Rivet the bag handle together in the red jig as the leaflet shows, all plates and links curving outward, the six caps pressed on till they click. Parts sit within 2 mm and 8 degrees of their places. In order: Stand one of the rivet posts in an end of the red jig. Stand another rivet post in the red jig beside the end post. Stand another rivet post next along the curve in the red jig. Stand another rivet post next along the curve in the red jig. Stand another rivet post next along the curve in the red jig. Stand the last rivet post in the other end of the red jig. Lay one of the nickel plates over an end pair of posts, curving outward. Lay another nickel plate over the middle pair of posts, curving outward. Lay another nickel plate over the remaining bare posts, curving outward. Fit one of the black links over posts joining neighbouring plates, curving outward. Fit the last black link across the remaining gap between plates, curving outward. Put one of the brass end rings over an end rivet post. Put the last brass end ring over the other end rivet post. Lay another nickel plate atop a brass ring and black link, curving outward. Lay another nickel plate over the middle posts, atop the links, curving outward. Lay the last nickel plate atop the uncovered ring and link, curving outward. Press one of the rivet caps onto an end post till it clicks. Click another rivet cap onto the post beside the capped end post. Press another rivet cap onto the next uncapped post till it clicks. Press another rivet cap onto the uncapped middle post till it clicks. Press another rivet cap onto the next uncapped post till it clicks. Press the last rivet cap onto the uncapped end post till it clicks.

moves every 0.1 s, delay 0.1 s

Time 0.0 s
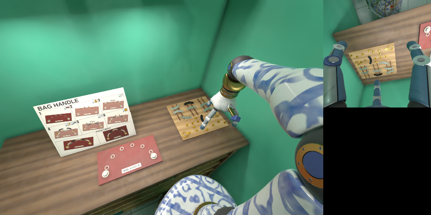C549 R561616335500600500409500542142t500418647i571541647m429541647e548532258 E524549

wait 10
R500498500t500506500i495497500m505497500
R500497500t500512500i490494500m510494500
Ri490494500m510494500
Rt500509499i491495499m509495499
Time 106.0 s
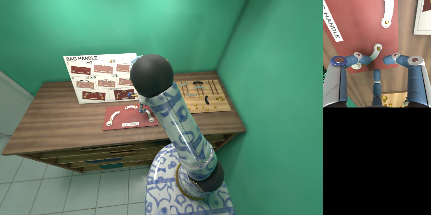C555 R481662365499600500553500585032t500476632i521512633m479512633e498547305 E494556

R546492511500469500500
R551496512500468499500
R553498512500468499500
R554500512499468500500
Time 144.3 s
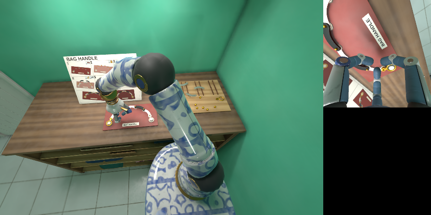C555 R447660348500600501415500448018t500482633i514508633m486508633e500548308 E494556

R554499515500509499500t500501499i499500499m501500499
R554499514499510499500t500501501i502501501m499501501
R554500514499511500500t500500501i503502501
R554500515500511500500i502501501
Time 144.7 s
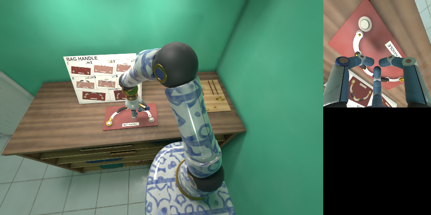C555 R470660354500600500408500460015t500484632i512507632m487508632e512543308 E494556

R554499515500511499500
R554499514500511499500
R554500514500511499500
R554500514500511499500e516498501
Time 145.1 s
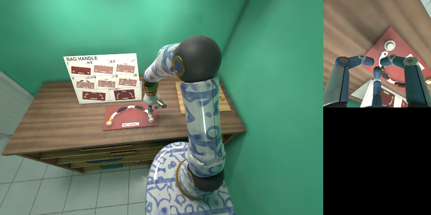C555 R494659360499600500403500476016t500484633i514508632m487508633e521540308 E494556

R554500515500510499500e515499502
R554499515500510499500
R554500514500511500500
R554500514500511500500
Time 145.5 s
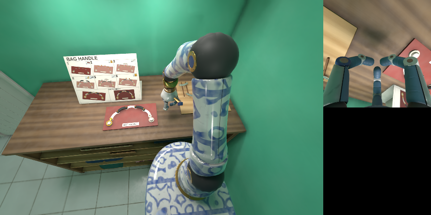C555 R517659366500600500400500491016t500484633i514508632m487508633e529540309 E494556

R554500515500511499500
R554500515500511499500
R554500514500511499500
R554500514500511499500
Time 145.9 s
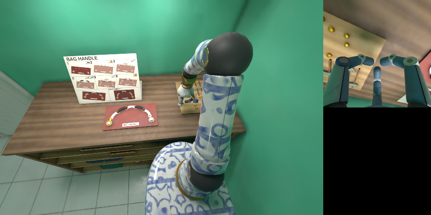C555 R540660371500600500400500508016t500484633i514508632m487508633e538542313 E494556

R554500514500511500500
R554500514501511500500
R554500514501510499500
R554500514500510499500
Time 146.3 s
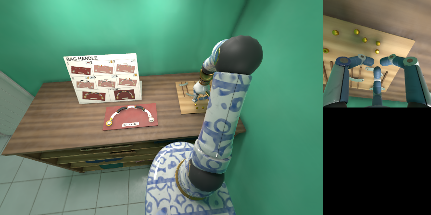C555 R564659377500600500403500524016t500484633i514508632m487508633e547547318 E494556

R554500515500509499500
R554500514501507500500
R553501514501505500500e522520513
R551502513501504499500
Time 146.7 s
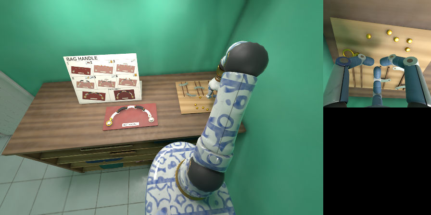C555 R587659383499600500407500536016t500484633i514508632m487508633e557555323 E494556

R543505512
R533507509
R518509505
R505510502
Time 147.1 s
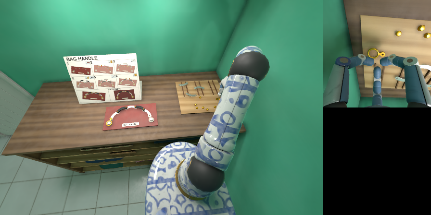C555 R604662387500600500408500538016t500484633i514508632m487508633e565563327 E494556

R500507500
R499503500
hold
hold
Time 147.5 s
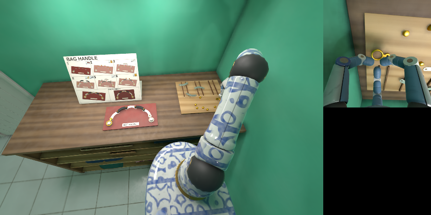C555 R605664388500600500408500538016t500484633i514508632m487508633e565564328 E494556

R500500500
hold
R500501500t500503500i498499500m502498500
R500506500500501500500t500505500i496497500m504497500
R500512499t500505500
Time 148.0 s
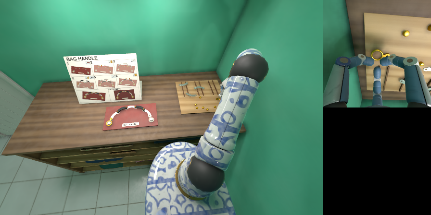C555 R605665388501600500408500538014t500485633i513508633m487507633e565564328 E494556

R500516499t500501499i499499499m501499499
R500517499500501500500t500502498i496498497m504498497
R500514500t500500499i499500500m501500500
R500510500t500503499i496498498m504498498
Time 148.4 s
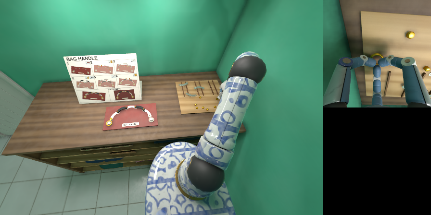C555 R605672387500600500408500540006t500489631i509505631m491505631e566567330 E494556

R500506500t500502500i498499499
R500502499
R496501497i499499500
R491501494
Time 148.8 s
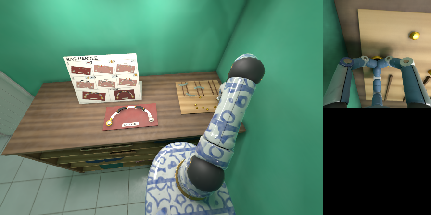C555 R604673387501600500408500540001t500491631i507504630m493504630e566567330 E494556

R489501493
R491501494i499500500
R495501496
R498499498
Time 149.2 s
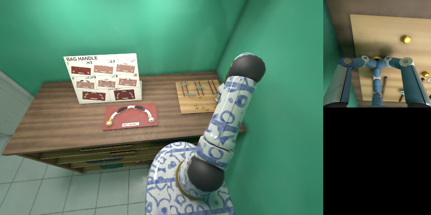C555 R601673385501600500408501540000t500491631i507503630m493504630e564565329 E494556

R499494499
R500489500m501500500
R500491500t500499501i502501502m499501502
R500496500
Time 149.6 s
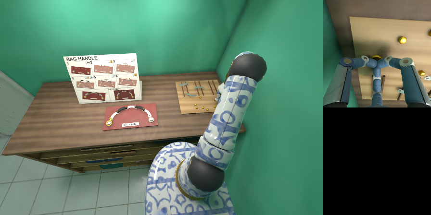C555 R600671385501600500408500540001t500491631i507504630m493504631e564563328 E494556

hold
Rt500500501
hold
R500498500500498500500
R500494500500495500500
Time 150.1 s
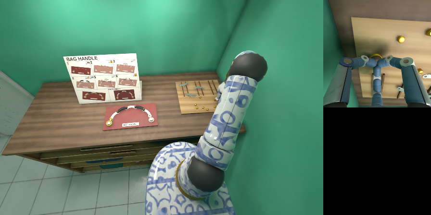C555 R600670385501600500408500539003t500490633i508505632m492505632e564563327 E494556

R500491500500490500500
R500488500500485500500t500499500i501501500m499501500
R501490501500485500500t500493500i506504500m494504500
R501494501500488501500t500488500i511506500m489506500
